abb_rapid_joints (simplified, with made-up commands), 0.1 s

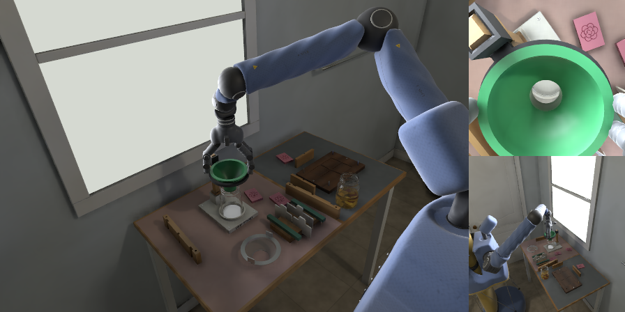R joints 135 8 -118 95 -65 40 -60, 732 95 230, 4 0 -100, -55 -83 -2, 130, tips 0 -79 177, 15 74 178, -15 74 178. Torso joints 462. Base. Camera -103 580 880, 72 -44 -53, -56 -83 -7
MoveAbsJ [135.0,7.6,-117.6,95.3,-65.0,40.0,-60.2], v10, fine, tool0;
g_MoveTo 130.4;
Set_thumb [0.0,-78.9,176.7];
Set_index [15.2,73.7,178.4];
Set_middle [-15.2,74.3,178.2];
Set_torso [462.4];
Set_base [0.0,0.0,0.0];

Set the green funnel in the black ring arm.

MoveAbsJ [135.8,7.4,-117.8,95.0,-65.0,40.8,-60.4], v40, fine, tool0;
g_MoveTo 134.2;
Set_thumb [0.0,-81.4,176.7];
Set_index [15.2,76.3,178.4];
Set_middle [-15.2,76.8,178.2];
